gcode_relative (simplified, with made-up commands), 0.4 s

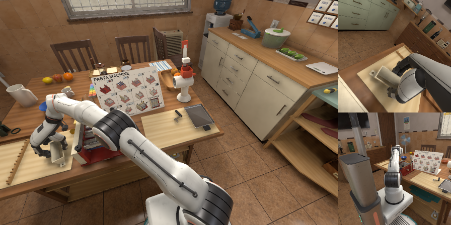R 557 595 44, 0 1 -100, -31 95 1, 36, tips 22 36 176, 34 93 178, 9 93 177, -14 58 82, -30 58 74. Base. Head -18 46. Camera 19 135 725, 66 -21 -72, -30 -95 0

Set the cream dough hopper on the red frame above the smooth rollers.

G91 G1 X1.3 Y-12.9 Z51.5 A0.0 B0.0 C-5.2 S21.2
M100 (ring) 0.3 1.9 -1.9
M100 (little) -0.5 0.6 -1.6
